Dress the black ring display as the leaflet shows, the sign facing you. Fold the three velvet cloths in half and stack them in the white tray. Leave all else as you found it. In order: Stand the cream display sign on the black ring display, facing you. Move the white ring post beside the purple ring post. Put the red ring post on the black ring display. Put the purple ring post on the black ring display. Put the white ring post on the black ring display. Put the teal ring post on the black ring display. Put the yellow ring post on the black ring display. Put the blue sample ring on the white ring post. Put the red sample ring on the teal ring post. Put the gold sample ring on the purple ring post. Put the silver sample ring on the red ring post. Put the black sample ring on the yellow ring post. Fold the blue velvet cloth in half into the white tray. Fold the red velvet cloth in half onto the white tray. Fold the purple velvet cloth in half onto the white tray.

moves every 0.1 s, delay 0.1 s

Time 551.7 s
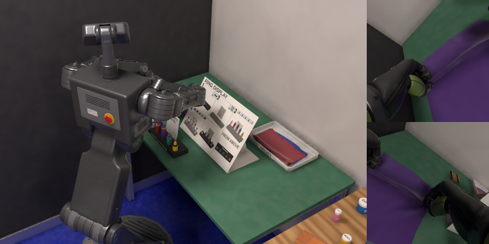C536 R488822728497600508586499550000t516540624i521554624m505549621r488555622l473557609e514753652 L467827775500600502411501454007t516462622i521441624m504439624r487442622l473440609e395750715

Lt500502501i500499501r500501500l500501500
Lt500503501m500500501l500501500
L500496498t500503501r500501500l500501500
L500494498m500501501r500501500l500501500
L500493498r500501500l500502500
L500493497t500504501i500497500m500498500r500493500l500493500
hold
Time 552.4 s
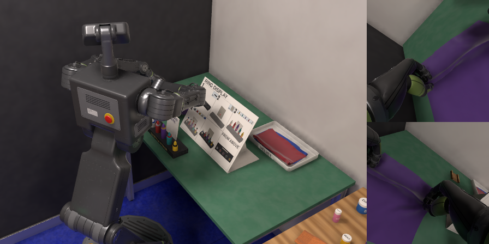C536 R488822728497600508586499550000t516540624i521554624m505549621r488555622l473557609e514753652 L467826775500600502411501455011t515466624i521440625m504440625r487444622l472442609e395749716

L500497498
hold
hold
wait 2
L499497497t500507500i500493500m500493500r500493500l500494500
L497497497
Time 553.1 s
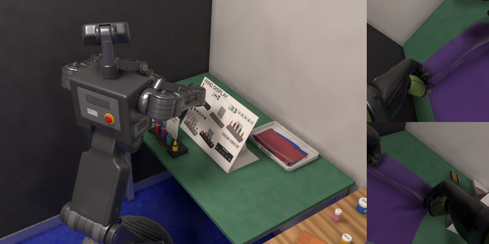C536 R488822728497600508586499550000t516540624i521554624m505549621r488555622l473557609e514753652 L467825775500600502411501454017t515469625i521437625m504437625r487437622l473435609e394748716

L497497497i500495500l500495500e499496501
L497497497
L497497497
L497498496
hold
